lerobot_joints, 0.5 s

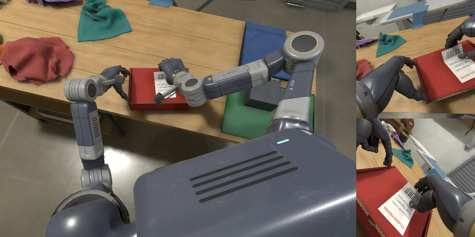R joints 30 90 -112 112 22 -66 98, 509 -48 881, 30 5 -95, 94 16 30, 28, tips 14 27 125, 21 72 126, 4 67 126, -13 67 122, -27 70 110. L joints 24 30 -29 100 35 -88 13, 514 108 870, -10 -37 -93, -98 20 3, 90, tips 15 6 124, 22 -101 125, 6 -98 125, -10 -40 66, -21 -39 60. Torso joints 517. Base. Camera 99 61 1610, 30 -13 -95, -29 -96 5
{"right_j1.pos": 29.8, "right_j2.pos": 89.6, "right_j3.pos": -111.5, "right_j4.pos": 111.7, "right_j5.pos": 22.3, "right_j6.pos": -65.8, "right_j7.pos": 97.7, "right_grip.pos": 29, "right_thumb_x.pos": 13.9, "right_thumb_y.pos": 26.6, "right_thumb_z.pos": 124.6, "right_index_x.pos": 21.4, "right_index_y.pos": 72.3, "right_index_z.pos": 125.5, "right_middle_x.pos": 3.8, "right_middle_y.pos": 66.8, "right_middle_z.pos": 125.7, "right_ring_x.pos": -12.9, "right_ring_y.pos": 67.4, "right_ring_z.pos": 121.6, "right_little_x.pos": -27.3, "right_little_y.pos": 69.6, "right_little_z.pos": 109.5, "left_j1.pos": 24.3, "left_j2.pos": 30.1, "left_j3.pos": -29.2, "left_j4.pos": 99.9, "left_j5.pos": 35.1, "left_j6.pos": -87.9, "left_j7.pos": 13.2, "left_grip.pos": 94, "left_thumb_x.pos": 15.1, "left_thumb_y.pos": 5.5, "left_thumb_z.pos": 124.0, "left_index_x.pos": 22.3, "left_index_y.pos": -101.3, "left_index_z.pos": 124.8, "left_middle_x.pos": 6.2, "left_middle_y.pos": -98.2, "left_middle_z.pos": 125.2, "left_ring_x.pos": -9.7, "left_ring_y.pos": -40.3, "left_ring_z.pos": 66.1, "left_little_x.pos": -21.4, "left_little_y.pos": -38.7, "left_little_z.pos": 59.7, "t1.pos": 517.3, "forward.pos": 0.0, "left.pos": 0.0, "turn_left.pos": 0.0}

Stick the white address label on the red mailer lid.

{"right_j1.pos": 29.6, "right_j2.pos": 88.0, "right_j3.pos": -113.2, "right_j4.pos": 111.2, "right_j5.pos": 16.2, "right_j6.pos": -66.5, "right_j7.pos": 100.0, "right_grip.pos": 46, "right_thumb_x.pos": 15.7, "right_thumb_y.pos": 14.7, "right_thumb_z.pos": 123.8, "right_index_x.pos": 21.4, "right_index_y.pos": 74.9, "right_index_z.pos": 125.1, "right_middle_x.pos": 3.8, "right_middle_y.pos": 73.9, "right_middle_z.pos": 125.3, "right_ring_x.pos": -12.9, "right_ring_y.pos": 75.9, "right_ring_z.pos": 121.6, "right_little_x.pos": -27.3, "right_little_y.pos": 76.6, "right_little_z.pos": 109.6, "left_j1.pos": 24.2, "left_j2.pos": 29.0, "left_j3.pos": -29.8, "left_j4.pos": 99.2, "left_j5.pos": 34.2, "left_j6.pos": -87.0, "left_j7.pos": 12.6, "left_grip.pos": 78, "left_thumb_x.pos": 10.4, "left_thumb_y.pos": 0.5, "left_thumb_z.pos": 125.3, "left_index_x.pos": 22.9, "left_index_y.pos": -95.3, "left_index_z.pos": 125.0, "left_middle_x.pos": 6.3, "left_middle_y.pos": -98.1, "left_middle_z.pos": 125.2, "left_ring_x.pos": -9.8, "left_ring_y.pos": -40.4, "left_ring_z.pos": 65.4, "left_little_x.pos": -21.2, "left_little_y.pos": -38.6, "left_little_z.pos": 59.7, "t1.pos": 516.3, "forward.pos": -0.1, "left.pos": 0.2, "turn_left.pos": 0.0}
